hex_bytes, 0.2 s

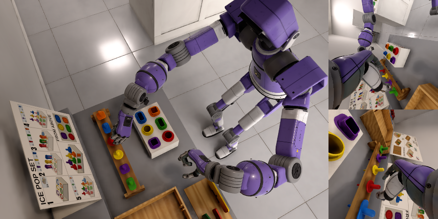R -178 1094 410, -63 77 -11, 17 0 -99, 27, tips 15 17 124, 15 76 125, 7 44 74, -10 40 66. L 104 992 252, -60 79 -14, 22 0 -97, 32, tips 15 -14 124, 15 -80 126, 7 -43 74, -10 -40 66. Base. Camera 1234, 3 90 44, 100 -3 0

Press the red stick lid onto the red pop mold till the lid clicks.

8007FD807800800800BFC7F68288007FA7E4800800800800800800800800800800800800800AA0800800800800800800800800800800800800800800800
